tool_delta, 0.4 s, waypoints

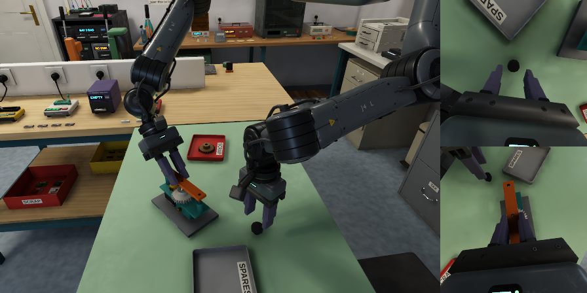R -109 435 529, 45 77 -46, -73 1 -69, 23. L 85 481 444, 0 100 0, -64 0 77, 46. Base. Camera 1401, -1 54 84, 100 1 0

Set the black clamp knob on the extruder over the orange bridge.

R493501508500500500477 L500500500 B500500500
